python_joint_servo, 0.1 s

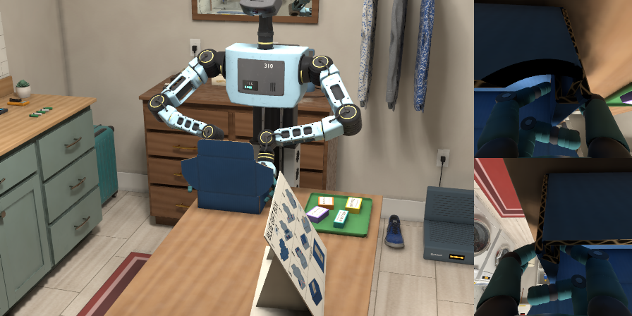R joints 46 38 -79 109 19 -72 -18, 492 -99 902, 57 4 -82, -8 100 0, 7, tips 19 -12 130, 19 11 128, -19 -19 81, -19 -49 131. L joints 57 38 -92 110 21 -77 0, 481 122 899, 57 8 -81, -11 99 2, 4, tips 17 11 130, 19 -9 124, -19 20 80, -19 48 131. Torso joints 788. Base. Camera 2437 725 1842, -88 -31 -36, -33 94 -1
right.servo_j([0.804, 0.666, -1.380, 1.905, 0.336, -1.250, -0.315])
right.gripper.move(0.007)
right.move_thumb(0.019, -0.012, 0.130)
right.move_index(0.019, 0.011, 0.128)
right.move_middle(-0.019, -0.019, 0.081)
right.move_ring(-0.019, -0.049, 0.131)
left.servo_j([0.986, 0.670, -1.610, 1.927, 0.361, -1.348, -0.006])
left.gripper.move(0.004)
left.move_thumb(0.017, 0.011, 0.130)
left.move_index(0.019, -0.009, 0.124)
left.move_middle(-0.019, 0.020, 0.080)
left.move_ring(-0.019, 0.048, 0.131)
torso.move(0.788)
base.move(0.000, 0.000, 0.000)

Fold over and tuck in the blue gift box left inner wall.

right.servo_j([0.799, 0.655, -1.386, 1.888, 0.332, -1.243, -0.313])
right.gripper.move(0.001)
right.move_thumb(0.019, -0.002, 0.126)
right.move_index(0.019, 0.006, 0.125)
right.move_middle(-0.019, -0.015, 0.093)
left.servo_j([0.983, 0.675, -1.611, 1.927, 0.362, -1.319, -0.013])
left.gripper.move(0.000)
left.move_thumb(0.017, -0.001, 0.125)
left.move_index(0.019, -0.005, 0.123)
left.move_middle(-0.019, 0.015, 0.093)
left.move_ring(-0.019, 0.049, 0.131)
torso.move(0.787)
